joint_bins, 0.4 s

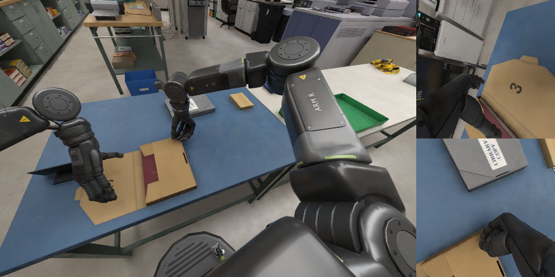R joints 116 32 -122 90 -74 70 -61, 521 -137 46, -22 54 -81, 31 -75 -59, 3, tips 15 37 125, 21 55 125, 4 54 125, -13 57 122, -27 59 109. L joints 97 30 -88 92 -62 103 29, 421 92 84, 1 -40 -92, 86 -47 22, 96, tips 15 16 121, 21 -110 122, 4 -112 122, -12 -111 119, -28 -108 100. Torso joints 209. Base. Camera 127 -40 491, 55 -36 -75, -49 -87 6

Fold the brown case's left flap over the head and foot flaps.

128 128 128 128 128 128 128 34 128 128 128 128 129 128 128 129 128 128 128 128 128 128 128 134 155 128 163 105 128 106 249 128 124 130 128 138 132 128 140 132 128 134 129 128 133 131 128 128 128 128
